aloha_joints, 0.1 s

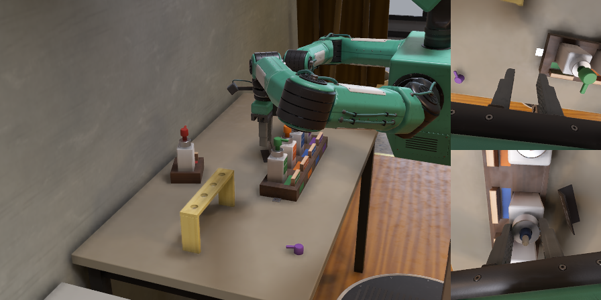R joints 83 22 -80 115 -94 99 165, 455 -14 139, 0 -1 -100, 96 29 0, 34. L joints 130 63 -121 128 -73 84 -117, 437 294 215, 0 0 -100, 6 -100 0, 30. Torso joints 574. Base. Camera -105 1645 867, 40 -81 -43, -90 -43 -3
[2.276, 1.099, -2.115, 2.227, -1.277, 1.469, -2.050, 0.28, 1.441, 0.379, -1.401, 2.001, -1.635, 1.736, 2.881, 0.31, 0.574, 0.000, 0.000, 0.000]

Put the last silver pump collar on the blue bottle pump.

[2.276, 1.099, -2.115, 2.227, -1.277, 1.469, -2.050, 0.28, 1.441, 0.378, -1.401, 2.001, -1.635, 1.736, 2.882, 0.44, 0.573, 0.000, 0.000, 0.000]
